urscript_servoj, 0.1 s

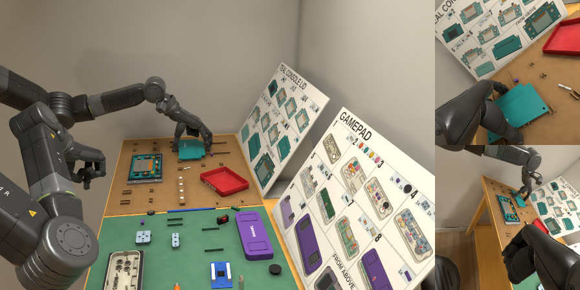R joints 42 25 -71 139 22 -97 55, 282 -1 67, 0 0 -100, 84 54 0, 0, tips 21 44 80, 17 47 124, 6 43 74, -10 40 66, -22 38 60. L joints 44 24 -28 73 35 -67 4, 619 229 14, 0 -1 -100, -97 24 0, 96, tips 15 8 124, 24 -103 125, 6 -105 125, -10 -41 61, -22 -40 54. Torso joints 333. Base. Camera 279 -889 538, 33 85 -41, 93 -36 -1
servoj([0.7406, 0.4417, -1.2477, 2.4201, 0.3779, -1.6965, 0.9526]) # right
rq_move(255) # right
set_thumb([0.021, 0.044, 0.080]) # right
set_index([0.017, 0.047, 0.124]) # right
set_middle([0.006, 0.043, 0.074]) # right
set_ring([-0.010, 0.040, 0.066]) # right
set_little([-0.022, 0.038, 0.060]) # right
servoj([0.7673, 0.4231, -0.4969, 1.2755, 0.6155, -1.1695, 0.0684]) # left
rq_move(0) # left
set_thumb([0.015, 0.008, 0.124]) # left
set_index([0.024, -0.103, 0.125]) # left
set_middle([0.006, -0.105, 0.125]) # left
set_ring([-0.010, -0.041, 0.061]) # left
set_little([-0.022, -0.040, 0.054]) # left
set_torso([0.333])
set_base([0.000, 0.000, 0.0000])

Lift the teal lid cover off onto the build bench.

set_thumb([0.022, 0.045, 0.080]) # right
set_index([0.017, 0.048, 0.125]) # right
set_middle([0.007, 0.043, 0.074]) # right
servoj([0.7692, 0.4242, -0.4963, 1.2778, 0.6169, -1.1737, 0.0687]) # left
set_thumb([0.015, 0.008, 0.125]) # left
set_middle([0.006, -0.104, 0.125]) # left
set_ring([-0.011, -0.041, 0.062]) # left
set_little([-0.022, -0.040, 0.057]) # left
set_base([0.000, 0.000, -0.0001])
